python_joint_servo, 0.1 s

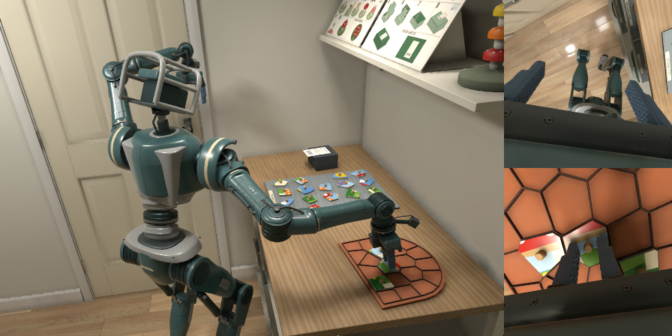R joints 109 125 -102 78 -103 80 7, 116 -759 33, 11 -17 -98, -80 -60 1, 25. L joints 153 31 -120 90 -39 99 -131, 386 158 388, 0 0 -100, 0 -100 0, 110. Torso joints 356. Base. Camera -866 -915 834, 76 48 -44, 51 -86 -7
right.servo_j([1.899, 2.181, -1.782, 1.359, -1.803, 1.388, 0.121])
right.gripper.move(0.025)
left.servo_j([2.670, 0.534, -2.094, 1.573, -0.680, 1.734, -2.282])
left.gripper.move(0.110)
torso.move(0.356)
base.move(0.000, 0.000, 0.000)

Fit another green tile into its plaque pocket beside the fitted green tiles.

right.servo_j([1.894, 2.180, -1.771, 1.363, -1.802, 1.396, 0.123])
